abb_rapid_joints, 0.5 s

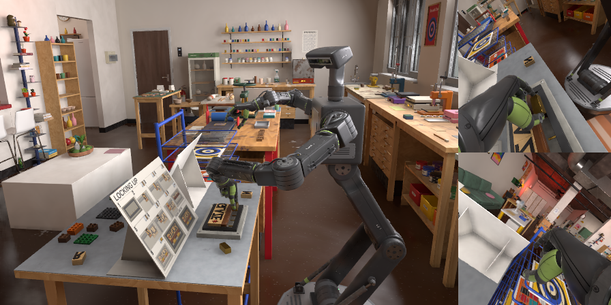R joints 102 74 -88 139 40 -66 74, 471 -227 319, 50 7 -86, 86 5 51, 37, tips 15 11 124, 15 82 126, 6 44 74, -10 40 66, -22 40 59. L joints 64 48 -73 85 110 -76 -62, 439 189 62, -18 2 -98, 7 100 0, 24, tips 15 -20 124, 15 -73 125, 6 -45 63, -10 -43 56, -22 -41 51. Torso joints 459. Base. Camera 333 1561 657, 9 -96 -26, -100 -8 -2
T_ROB_R: MoveAbsJ [101.8,73.7,-88.2,139.0,40.1,-65.7,73.8], vmax, fine, tool0;
T_ROB_R: g_MoveTo 36.6;
T_ROB_R: Set_thumb [14.8,11.4,124.4];
T_ROB_R: Set_index [14.7,82.3,125.6];
T_ROB_R: Set_middle [6.4,43.7,73.9];
T_ROB_R: Set_ring [-10.1,40.0,66.2];
T_ROB_R: Set_little [-21.6,39.5,59.2];
T_ROB_L: MoveAbsJ [63.6,48.0,-73.0,85.5,110.1,-75.5,-61.6], vmax, fine, tool0;
T_ROB_L: g_MoveTo 23.8;
T_ROB_L: Set_thumb [14.9,-20.1,124.0];
T_ROB_L: Set_index [15.5,-73.0,125.2];
T_ROB_L: Set_middle [6.5,-44.9,62.9];
T_ROB_L: Set_ring [-10.0,-43.2,55.6];
T_ROB_L: Set_little [-21.8,-41.2,50.9];
Set_torso [458.5];
Set_base [0.0,0.0,0.0];

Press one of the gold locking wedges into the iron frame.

T_ROB_R: g_MoveTo 36.8;
T_ROB_R: Set_thumb [14.8,11.9,124.4];
T_ROB_R: Set_index [15.0,83.1,125.5];
T_ROB_R: Set_middle [6.4,43.7,74.0];
T_ROB_R: Set_little [-21.0,39.7,58.7];
T_ROB_L: MoveAbsJ [63.0,47.4,-73.0,84.2,109.7,-75.3,-62.5], vmax, fine, tool0;
T_ROB_L: g_MoveTo 8.5;
T_ROB_L: Set_thumb [19.5,-63.0,107.0];
T_ROB_L: Set_index [22.0,-28.9,105.0];
T_ROB_L: Set_middle [6.5,-44.3,63.6];
T_ROB_L: Set_ring [-10.4,-42.7,55.6];
T_ROB_L: Set_little [-21.3,-41.2,50.9];
